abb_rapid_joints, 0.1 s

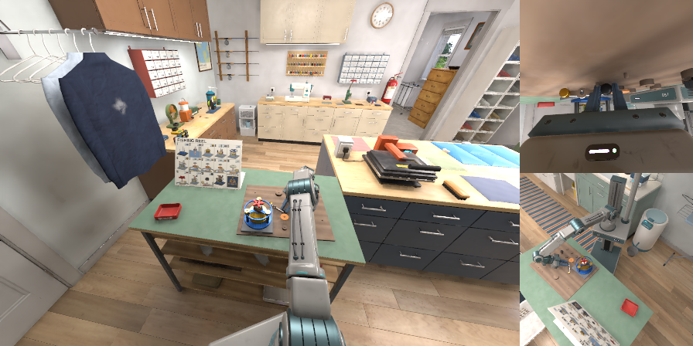R joints 23 73 -20 48 40 110 20, 586 -203 863, -37 68 -63, -88 -48 0, 20. Torso joints 510. Base. Camera 23 123 1541, 78 -26 -57, -31 -95 0
MoveAbsJ [23.2,72.6,-19.7,47.7,39.5,109.9,20.3], vmax, fine, tool0;
g_MoveTo 20.1;
Set_torso [509.6];
Set_base [0.0,0.0,0.0];

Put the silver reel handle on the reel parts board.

MoveAbsJ [22.0,70.6,-22.4,49.7,40.8,109.9,19.6], vmax, fine, tool0;
g_MoveTo 0.0;
Set_base [0.1,0.0,0.0];
